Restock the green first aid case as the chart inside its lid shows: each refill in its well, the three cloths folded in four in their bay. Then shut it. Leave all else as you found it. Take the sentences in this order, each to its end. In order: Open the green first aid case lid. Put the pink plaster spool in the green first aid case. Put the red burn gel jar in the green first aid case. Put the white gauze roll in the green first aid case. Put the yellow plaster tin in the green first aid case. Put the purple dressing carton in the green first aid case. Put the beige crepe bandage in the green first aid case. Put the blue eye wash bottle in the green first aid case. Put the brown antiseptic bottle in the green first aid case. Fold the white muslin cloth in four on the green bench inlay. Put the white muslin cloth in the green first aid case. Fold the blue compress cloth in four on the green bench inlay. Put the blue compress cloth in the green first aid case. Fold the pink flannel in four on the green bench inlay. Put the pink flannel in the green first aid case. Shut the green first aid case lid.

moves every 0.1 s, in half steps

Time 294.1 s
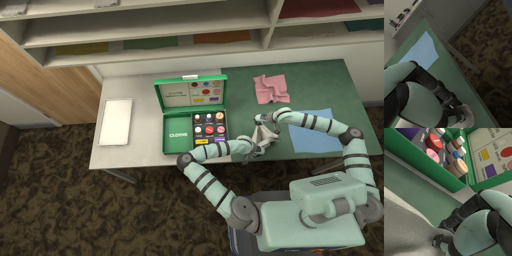C566 R579776376499600508409496541000t513529604i517538604m504537604e664720330 L572775327500600500400500490000t513474604i517463604m503463605e480721305

R483456520508498501500 L500458503500492500500
R483452517510496502500 L498456501500492500500
R485452516510496502500 L497454503500492500500
R485450516508498501500 L498454504500494500500
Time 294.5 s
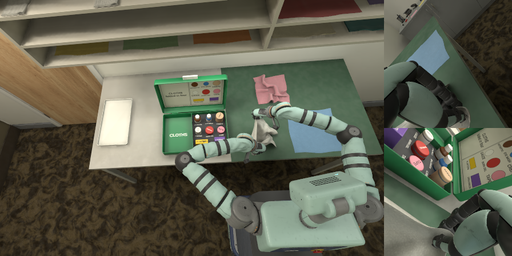C566 R574766381498599514408492538000t513529603i517538604m504536604e661717331 L571766328501600500401500484000t513474604i517463604m503463605e479715304

R485450516507496502500 L498452504500492500500
R485448516508496503500 L495450504500492500500
R486446515510498502500 L495448504500492500500
R488444513508496501500 L495446504498490501500
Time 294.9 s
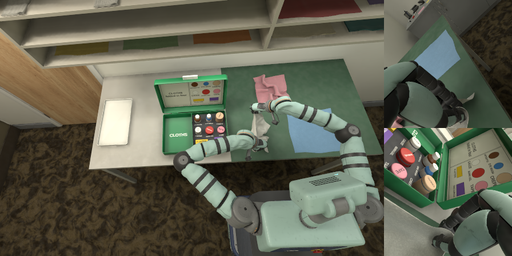C566 R571755385496598520407489535000t513529603i517538604m504536604e657713331 L570755330501600500402501478000t513474604i517463604m503464605e478708302

R488444513507496502500m501492495 L494444502498492501500
R486442515507496502500 L493442504500492500500
R488440513507496502500 L491442505500490500500
R486438512507498502500 L491440505500490500500
